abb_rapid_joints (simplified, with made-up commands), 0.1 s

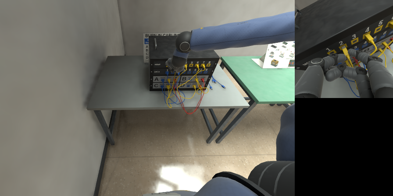R joints 108 53 -118 118 -66 -45 -75, 848 -390 1066, 70 -27 -66, -58 -76 -31, 0, tips 0 -5 168, 15 21 177, -15 -25 119. Torso joints 756. Base. Head -14 46. Camera 134 -26 1572, 67 -16 -72, -24 -97 0
MoveAbsJ [107.8,53.2,-117.7,117.9,-66.3,-45.4,-75.2], v10, fine, tool0;
g_MoveTo 0.0;
Set_thumb [0.0,-5.2,167.8];
Set_index [15.2,20.8,177.4];
Set_middle [-15.2,-25.1,118.8];
Set_torso [755.9];
Set_base [0.0,0.0,0.0];
Set_head [-13.7,46.2];

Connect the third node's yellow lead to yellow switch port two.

MoveAbsJ [107.8,53.1,-117.6,117.5,-66.0,-45.3,-75.6], v20, fine, tool0;
Set_thumb [0.0,8.5,158.9];
Set_index [15.2,-0.9,169.2];
Set_middle [-15.2,-25.2,118.7];
Set_base [0.1,0.0,0.0];
Set_head [-13.6,46.2];
